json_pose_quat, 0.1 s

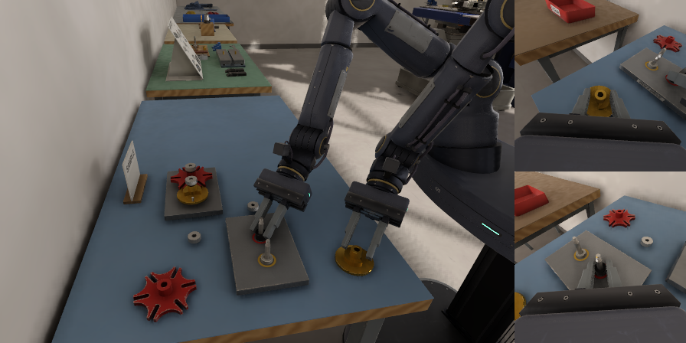R 607 -82 34, 64 54 -54, 64 -77 0, 21. L 444 13 33, 64 53 -56, 64 -77 0, 36. Camera 759 355 465, -26 -81 -53, -96 29 2
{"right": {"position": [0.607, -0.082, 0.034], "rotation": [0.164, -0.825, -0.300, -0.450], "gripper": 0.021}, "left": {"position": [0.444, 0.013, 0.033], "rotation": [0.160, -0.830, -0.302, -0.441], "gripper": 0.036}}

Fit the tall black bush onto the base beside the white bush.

{"right": {"rotation": [0.161, -0.826, -0.301, -0.448], "gripper": 0.036}, "left": {"gripper": 0.000}}
